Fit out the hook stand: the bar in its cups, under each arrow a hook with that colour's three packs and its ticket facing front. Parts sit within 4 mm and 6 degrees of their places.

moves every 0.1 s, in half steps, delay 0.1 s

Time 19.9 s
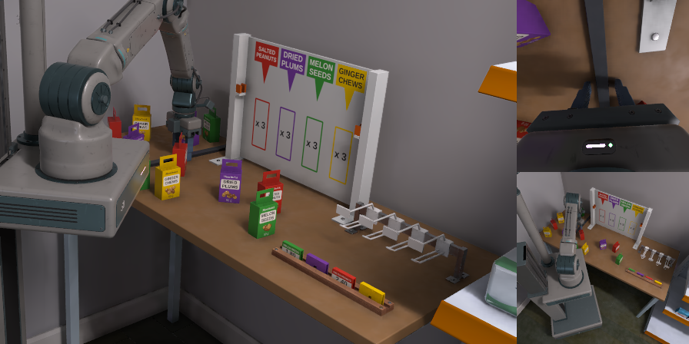C521 R459672720500600500568500427044e446551659

R500506500
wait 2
R500502500
R500500500500500500460
R500500500502500500460
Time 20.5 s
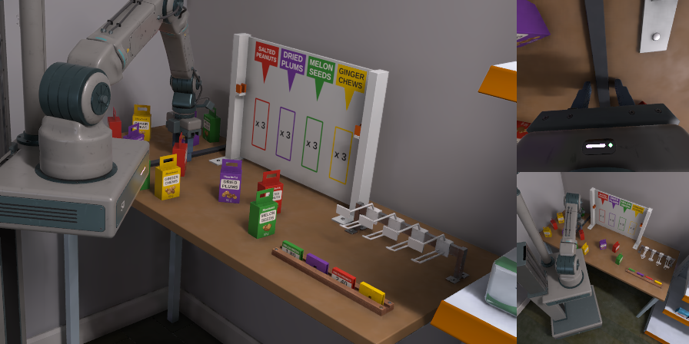C521 R459672720500600500568500427044e446551659

R502500500502500500461
R500500500
hold
hold
R500486500
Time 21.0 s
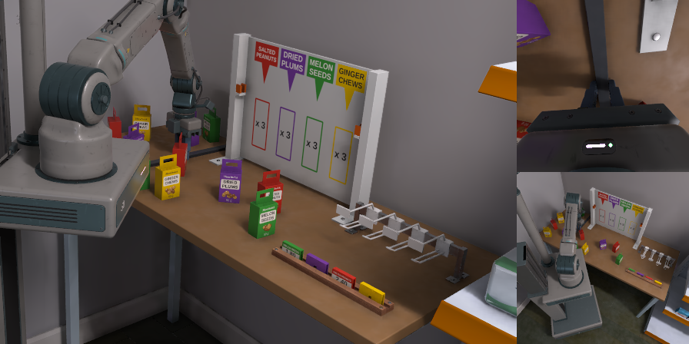C521 R459672720500600501568500427022e446551659

R500466500
R500436500
R500412500
R500396498
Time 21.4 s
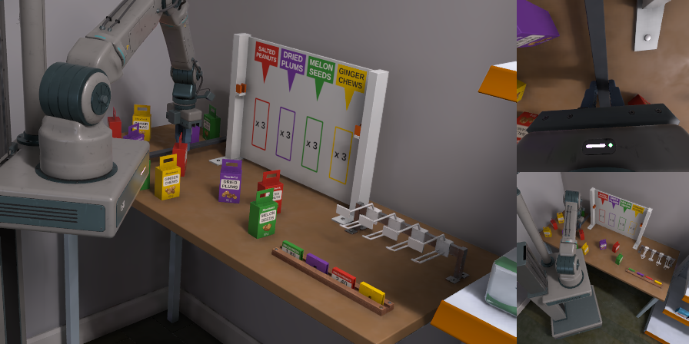C521 R459660720500600501568501427022e445543655

R502392496498498500500
R508402488498492498500
R516420478500484494500
R524444466500476492500
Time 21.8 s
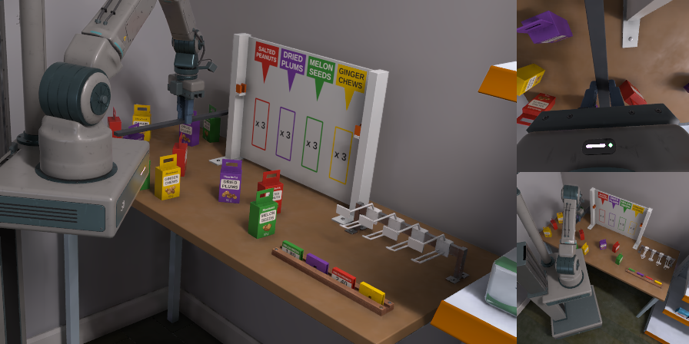C521 R460641718502600501571499430022e444533649

R529462458500468490500
R533474454500466488500
R533476452500464488500
R533476452500464488500
